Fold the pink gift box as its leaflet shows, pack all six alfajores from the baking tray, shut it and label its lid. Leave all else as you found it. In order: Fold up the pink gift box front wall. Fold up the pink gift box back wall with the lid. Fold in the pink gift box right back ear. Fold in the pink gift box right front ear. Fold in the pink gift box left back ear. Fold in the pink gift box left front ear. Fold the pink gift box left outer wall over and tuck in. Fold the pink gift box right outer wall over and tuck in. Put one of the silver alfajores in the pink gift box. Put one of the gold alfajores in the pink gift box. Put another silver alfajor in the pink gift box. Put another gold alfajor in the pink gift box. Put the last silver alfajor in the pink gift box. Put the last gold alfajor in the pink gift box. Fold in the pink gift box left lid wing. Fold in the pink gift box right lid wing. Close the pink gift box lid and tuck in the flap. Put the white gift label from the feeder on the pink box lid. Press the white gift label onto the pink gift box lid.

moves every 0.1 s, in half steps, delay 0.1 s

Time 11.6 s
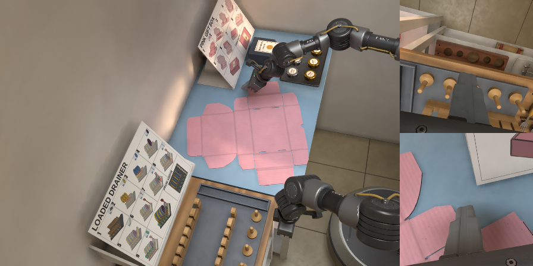C556 R499871560439577520531500595000e599800561 L526832371499600500469500405000e571732338

L495488464503504505500
L495488453502506507500
L497488448504506509500
L496488443503508511500e540502454
L499490438503510511500
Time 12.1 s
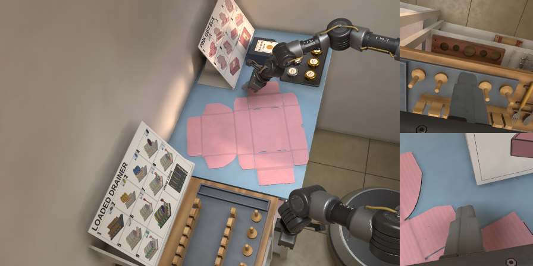C556 R499871560439577520531500595000e599800561 L524829361494600503465501406000e577733328

L502494435503510511500
L504500433505512512500
L506506434505514512500
L510514436505516512500
L513522441505520512500
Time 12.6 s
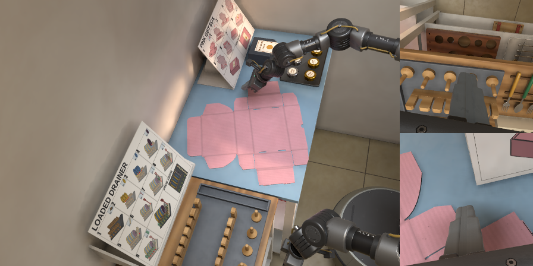C556 R499871560439577520531500595000e599800561 L525828343483598509455500411000e592740311

L515530450507522512500
L514538460509522513500
L513548472509524513500
L507554487512524511500e526584453
L501560504514522510500e517602457
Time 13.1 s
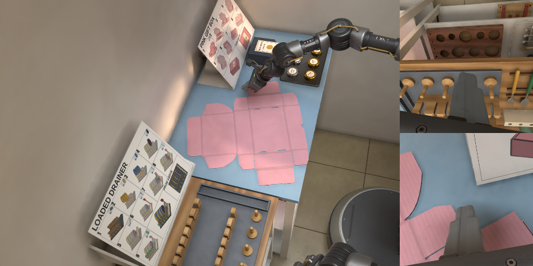C556 R499871560439577520531500595000e599800561 L529838333476595521437501422000e603757296

L495566521516518508500e504610468
L486570540521516507500e493620478
L476564562524514504500e473626493
L468562587527514500500e454628511
L461558606525514498500e435622529
